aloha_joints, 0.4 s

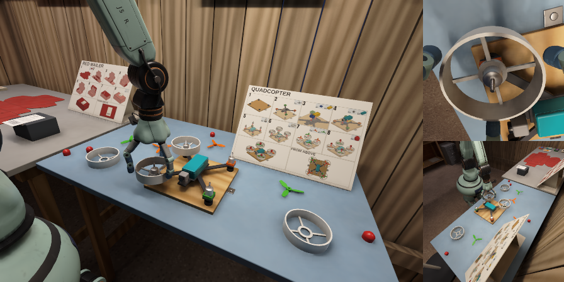R joints 18 8 138 9 24 19, 276 -94 76, 0 1 -100, 71 -71 0, 109, tips 0 -64 147, 54 31 147, -53 30 147. Torso joints 218. Base. Camera -109 -419 406, 83 33 -45, 40 -92 7
[0.311, 0.139, 2.414, 0.151, 0.424, 0.338, 0.77, 0.000, -0.064, 0.147, 0.054, 0.031, 0.147, -0.053, 0.030, 0.147, 0.218, 0.000, 0.000, 0.000]

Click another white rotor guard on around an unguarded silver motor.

[0.241, 0.014, 2.417, 0.097, 0.542, 0.463, 0.82, 0.000, -0.067, 0.147, 0.057, 0.033, 0.147, -0.058, 0.033, 0.147, 0.218, 0.000, 0.000, 0.000]
